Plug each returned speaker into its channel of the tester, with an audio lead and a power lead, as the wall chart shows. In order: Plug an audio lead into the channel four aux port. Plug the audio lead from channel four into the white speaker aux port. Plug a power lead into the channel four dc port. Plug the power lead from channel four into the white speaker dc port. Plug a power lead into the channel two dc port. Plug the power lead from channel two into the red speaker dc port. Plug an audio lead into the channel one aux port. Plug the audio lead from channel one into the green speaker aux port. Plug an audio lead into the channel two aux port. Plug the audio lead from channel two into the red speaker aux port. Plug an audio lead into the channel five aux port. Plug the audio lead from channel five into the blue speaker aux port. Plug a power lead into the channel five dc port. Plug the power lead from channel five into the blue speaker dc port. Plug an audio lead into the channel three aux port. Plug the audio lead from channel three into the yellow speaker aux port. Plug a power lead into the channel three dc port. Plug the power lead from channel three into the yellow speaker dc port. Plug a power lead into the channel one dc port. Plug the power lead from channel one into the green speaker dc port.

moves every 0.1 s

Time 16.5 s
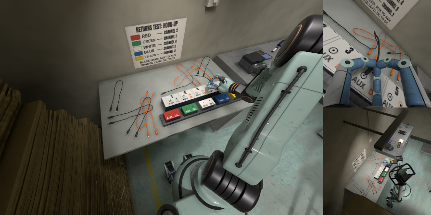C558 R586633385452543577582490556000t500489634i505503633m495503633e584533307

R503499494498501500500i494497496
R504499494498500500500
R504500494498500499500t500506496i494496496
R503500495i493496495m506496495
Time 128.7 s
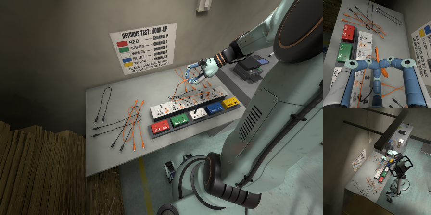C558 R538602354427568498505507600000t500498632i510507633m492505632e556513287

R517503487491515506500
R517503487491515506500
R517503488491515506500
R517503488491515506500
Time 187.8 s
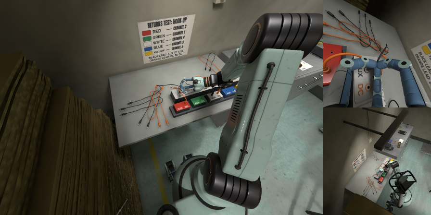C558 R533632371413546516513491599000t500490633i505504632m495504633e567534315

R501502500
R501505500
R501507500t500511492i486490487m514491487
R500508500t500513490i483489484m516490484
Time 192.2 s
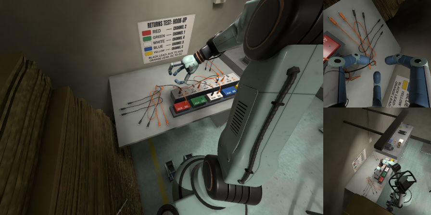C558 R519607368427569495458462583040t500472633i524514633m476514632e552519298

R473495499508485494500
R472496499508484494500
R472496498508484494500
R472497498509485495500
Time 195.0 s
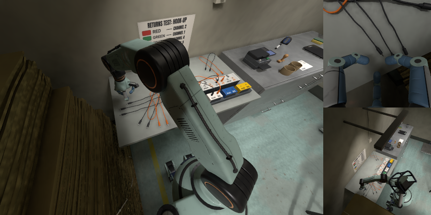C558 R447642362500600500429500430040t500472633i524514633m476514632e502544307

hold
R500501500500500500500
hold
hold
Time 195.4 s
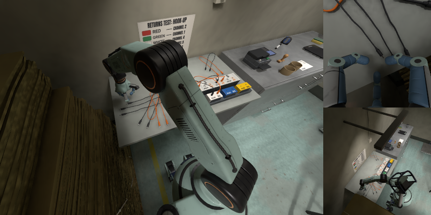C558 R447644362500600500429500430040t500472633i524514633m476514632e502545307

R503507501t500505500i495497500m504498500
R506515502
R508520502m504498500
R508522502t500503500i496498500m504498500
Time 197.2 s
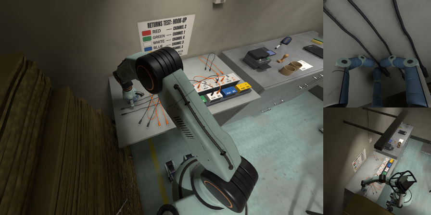C558 R451662364500600500428500430014t500485632i513508632m487507632e500551312

Rt500504500i496498500m504498500
Ri496498500m504498500
Rt500504500i501501500m504498500
Rt500504500m504498500
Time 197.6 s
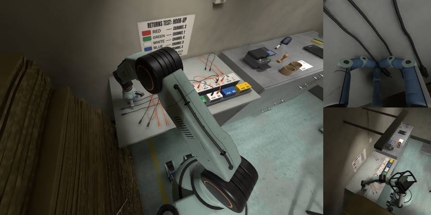C558 R451662364500600500428500430008t500488632i511507632m490505632e500551312

Rt500504500m500500501
Rt500504500m499501500
Rt500504501
R500502500t500504501
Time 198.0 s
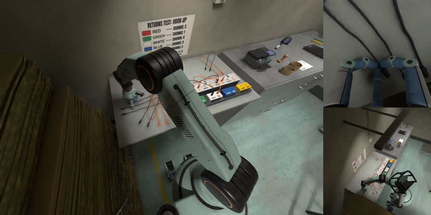C558 R451662364500600500428500430005t500494632i513508632m491505632e500551312

Rt500504501
Rt500504501
Rt500505500
R499500499t500505496i493495495m507495495
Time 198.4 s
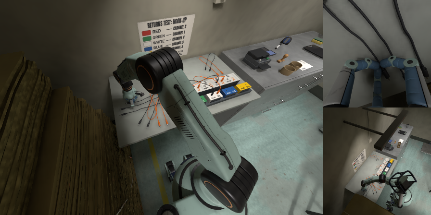C558 R451662364500600500428500430004t500498633i513509632m491507632e500551312

R499496499t500510491i485490489m515490488
R500492500t500515486i479487482m521486480
R500488500t500511491i485490488m515490487
R500486500t500508494i490493493m510493492
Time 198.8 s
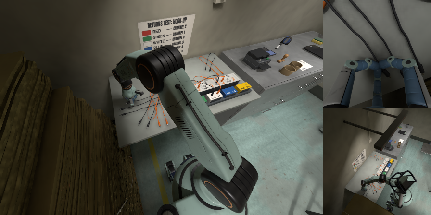C558 R451658364500600500428500430000t500498632i510507631m493505631e501550311

R500484500t500506496i492494495m509494494
R500484501
R500484500t500507495i491494494
R500490500
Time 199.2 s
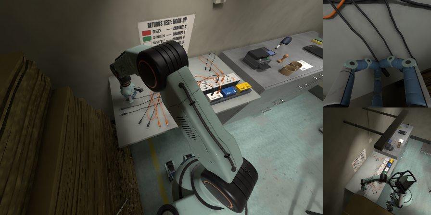C558 R451651364500600500428500430000t500498632i511507632m493505632e502546309

hold
hold
hold
hold
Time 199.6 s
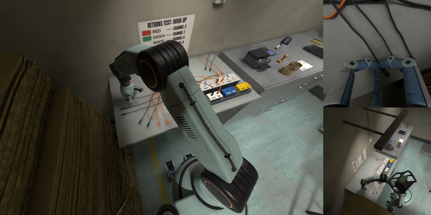C558 R451651364500600500428500430000t500498632i511507632m493505632e503546309

R502490500500501500500t500509493i488493491m512492491
R503480500500502501500t500510492m512492490
R504477500499506503500i488492490
R505478500497511504500
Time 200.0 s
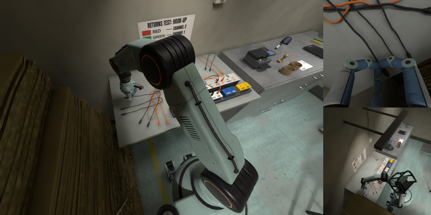C558 R453643364497600499424497435000t500498632i510507632m493505632e505542308

R505475500496514505500
R506473500496516506500
R507472500496517506500
R507471500495517506500
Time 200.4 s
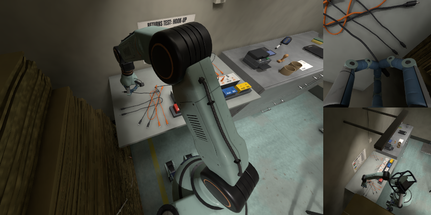C558 R455632363487599495411487456000t500498632i511507632m493505632e511535305

R509472500494517507500
R511473500494517507500
R512474500494517506500
R514476499494517505500
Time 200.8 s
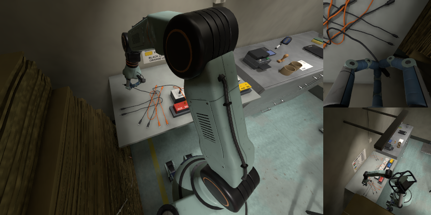C558 R459620363476597492405475481000t500498632i511506632m493505632e519529302

R516478499493517505500
R518479499493517505500
R520482500493516505500
R522484499492516504500
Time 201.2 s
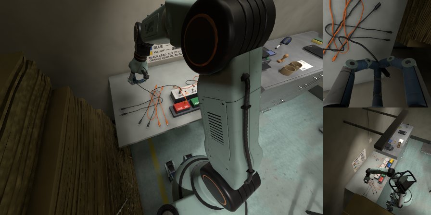C558 R467611362466594489406467508000t500498632i511506632m493505632e526523299

R522486499492516504500
R522488499492517504500
R523489499492517504500
R523490499492516503500
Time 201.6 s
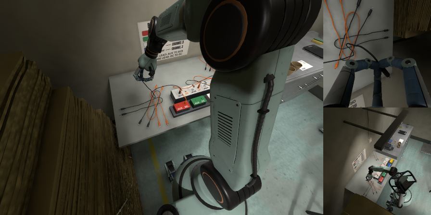C558 R475607362459590488412464532000t500498632i511506632m493505632e533519295

R523492498491516503500
R524493498491516504500
R524493499492516504500
R523494498491516503500
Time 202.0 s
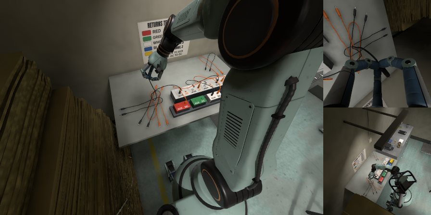C558 R485603361451586488425465557000t500498632i511506632m493505632e539516292

R523495498491516503500
R523496498491516504500
R523497498491516504500
R523498498491516503500
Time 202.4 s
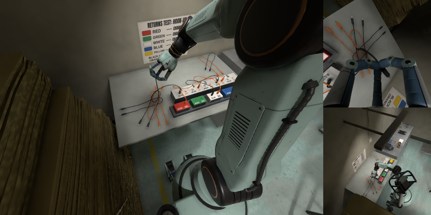C558 R495601360443582490444470577000t500498632i511506632m493505632e543514289

R523499499491516504500
R522500498491516504500
R522500498491515504500
R521500498492515504500
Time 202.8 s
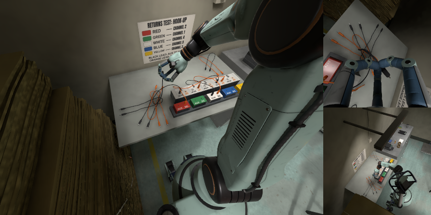C558 R506601359435576494468480593000t500498632i511506632m493505632e547513287

R521501498492516504500
R522501498491516505500
R522501498491516505500
R521501498491515505500
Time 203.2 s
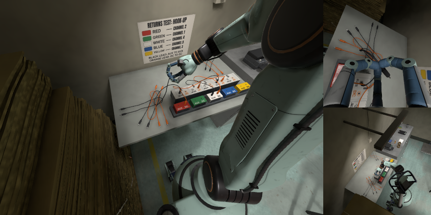C558 R515601358429571501493491599000t500498632i511506632m493505632e550512285

R521501498491515505500
R521501498491516505500
R521501498492516506500
R521502497492515506500
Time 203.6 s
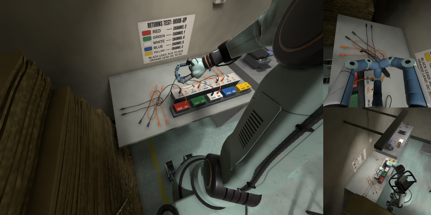C558 R524601358424565510517504599000t500498632i511506632m493505632e552512283

R521502498492515506500
R521502498492516506500
R520503498492515507500
R520503497492515507500
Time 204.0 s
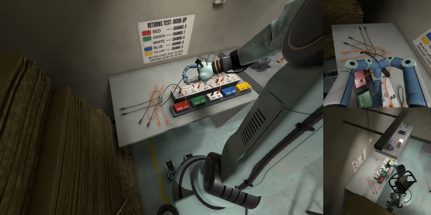C558 R532602357421559520537519591000t500498632i511506632m493505632e555511283

R520503498492515507500
R520503498492515507500
R520503498492515507500
R519503497493514507500
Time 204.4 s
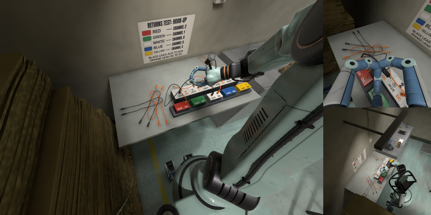C558 R541603356421553531554534577000t500498632i511506632m493506631e558511282

R512502498496509505500
hold
hold
hold
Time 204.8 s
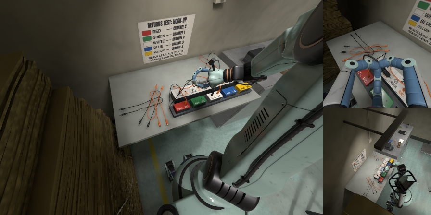C558 R543603356421551534556537574000t500498632i511506632m493506631e559512282

hold
R508502499497506503500
R516504498493513507500
R520505498492515509500
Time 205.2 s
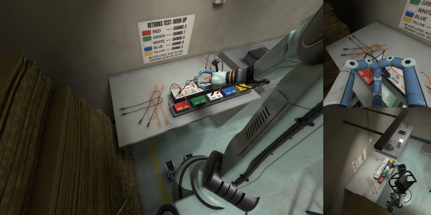C558 R548604356422548541562546564000t500498632i511506632m493506631e560512283

R519506498493515510500
R516510498492514510500
R514513498491513510500
R512516498491512511500
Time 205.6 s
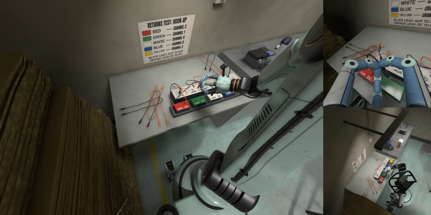C558 R554608355425543550565560547000t500498632i511506632m493506631e565513285

R509517499491511511500
R507518499490510511500
R505518499490510511500
R503517499491509510500
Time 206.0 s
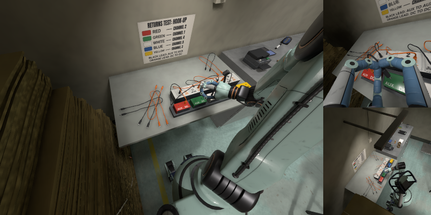C558 R557616355426537557558578525000t500498632i511506632m493506631e571517291

R501516499493507508500
R501517500496504505500
R501518500
R500512500
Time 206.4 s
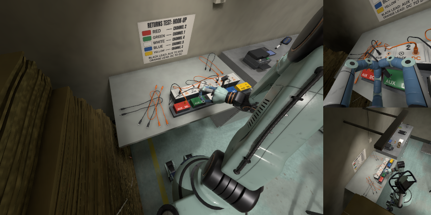C558 R558623355427535558554582518000t500498632i511505632m493506631e576522297

hold
hold
R500500500
hold
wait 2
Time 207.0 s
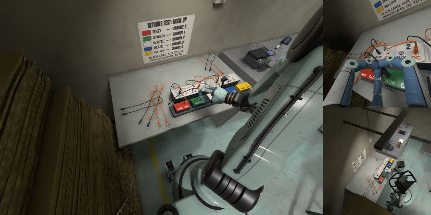C558 R558624355427535558554582518000t500498632i511505632m493506631e576523298

R497500504
R495501508
R494505508
R494508505
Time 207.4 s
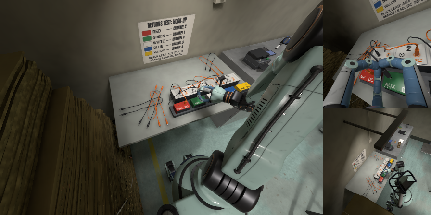C558 R556625358427535558554582518000t500498632i511505632m493506631e576523299

R494511502
R495512501
R496512500
R496511500
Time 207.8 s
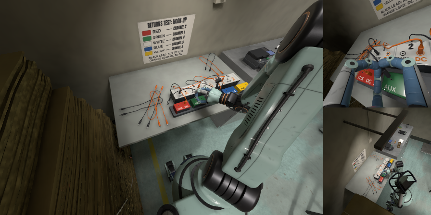C558 R554629358427535558554582518000t500498632i511505632m493506631e577526303

R496510500
R497508500
R498506500
R499505500
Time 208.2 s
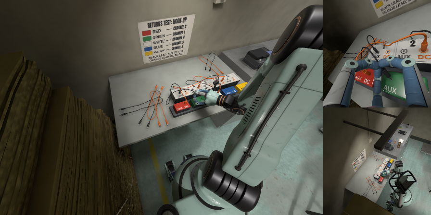C558 R553633358427535558554582518000t500498632i511505632m493506631e578529306

R501502499498500500500
R504499498497500498500
R505498497497501497500
R505498497497501498500
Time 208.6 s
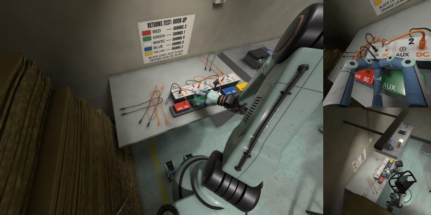C558 R554633358428538558556582515000t500498632i511505632m493506631e577528304

R505498497496500498500
R506499497496500498500
R506499497497501498500
R505499498497501497500
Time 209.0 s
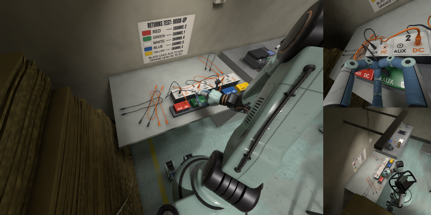C558 R556633356429543556558581510000t500498632i511505632m493506631e576525302

hold
R501500499
hold
hold
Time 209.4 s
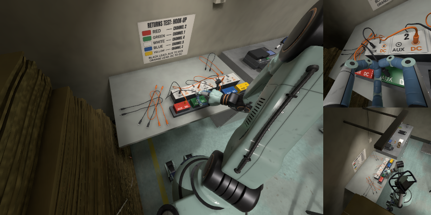C558 R557633356430546556559580509000t500498632i511505632m493506631e576524300

R500499500501500502500
R500498500503500504500
R500497500505500506500
R500495500506500507500
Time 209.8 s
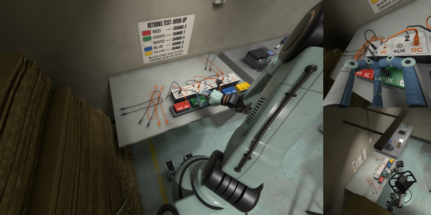C558 R557632356428540557555582512000t500498632i511505632m493506631e578526302

R500495500506499507500
R500495499506499507500
R500494498505500506500
R500493498503500504500
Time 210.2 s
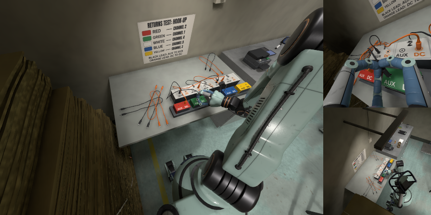C558 R557629355425528560547586520000t500498632i511506632m493506631e582529304

hold
R500498500
hold
R500500500
R500501500
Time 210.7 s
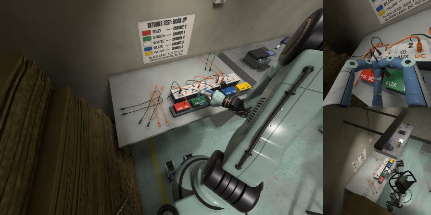C558 R557628355424526560546586521000t500498632i511506632m493506631e582529304

R498503502
R496506505
R496508506
R496509505
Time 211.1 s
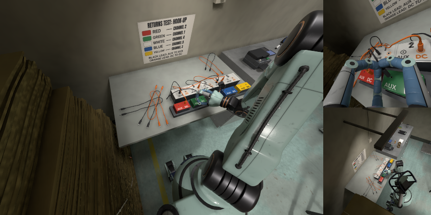C558 R556630357424526560546586521000t500498632i511506632m493506631e582531306

R496508503
R496507501
R497505500
R498504500
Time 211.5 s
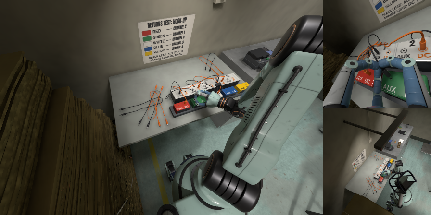C558 R554633358424526560546586521000t500498632i511506632m493506631e582533309

R501502499498501497500
R504499498495501494500
R505499497494500493500t500510492i485493488m513491489
R505499497494500493500t500509493i487494490m512491491
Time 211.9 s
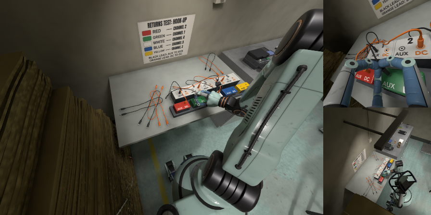C558 R555633357426533559551585516000t500498632i511505632m493506631e580530306

R505499497494500493500
R505500497494500493500t500507495i489495492m509493493
R503500499496500495500t500505497i493497495m506495496
R501500500t500503498i495498497m504496498
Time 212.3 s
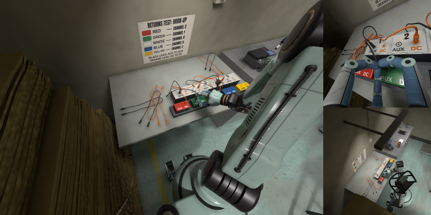C558 R557634356430544556559580509000t500498632i512506633m493506632e576525301

Rt500504498i494498496m505496497
Rt500505497i493497495m506495496
Rt500506496i492497494m507495495
Ri491496494
R500502500t500507495i490496493m508494494
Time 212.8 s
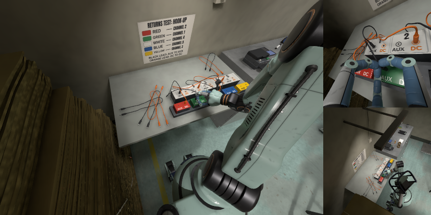C558 R557633356430545555559580509001t500497633i512505633m493505632e576525301

R500505499m509494493
R501507499t500508494i489495492m509493493
R501507500m510493492
R500507500t500509494i488495491m511493492
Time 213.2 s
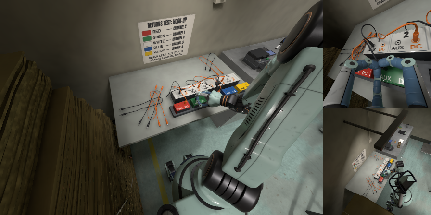C558 R557635356430545555559580509000t500497633i512505633m493505632e577526303

R500508499m510493492
R500508499t500506496i492498494m507496495
R500508500t500504497i495500497m504497497
hold
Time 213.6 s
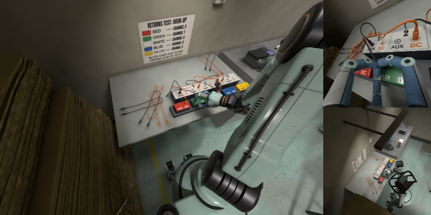C557 R557637356430545556559580510001t500496633i512503632m493504632e578527304

hold
hold
R500503501t500506497
R500501501t500499499i498505499m500501499
R500500500t500487501i505509500m490506500
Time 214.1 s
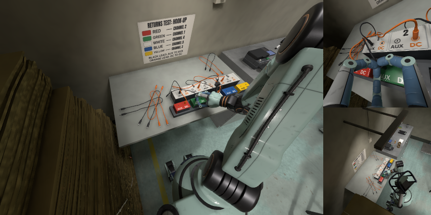C558 R557637355430545555559580509003t500495633i513502632m492504632e578527304

R499501500t500478500i510512501m485509500
Rt500479500i511509501m485509501
Rt500488500
Rt500496500
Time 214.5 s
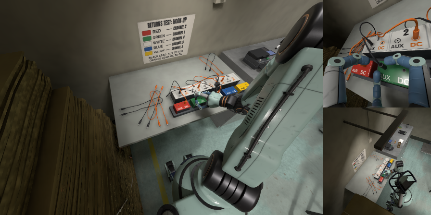C558 R557637355430545555559580509035t500474633i522513633m478512632e578527303

Ri501501500
R501499501499501500500
R501498501498501501500
R500497501498501501500
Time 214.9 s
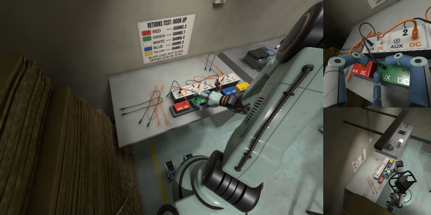C558 R557637356431546555559580508040t500472633i524514633m476514633e578527303

R500497501497501501500
R501497502497501500500
R501496502497502500500
R500496502497502501500
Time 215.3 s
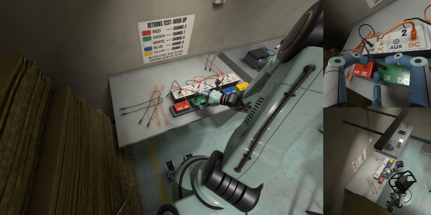C558 R558635356431548555558581503040t500472633i524514633m476514633e576525302

R500497501497501501500
R501497502
R501496502
hold
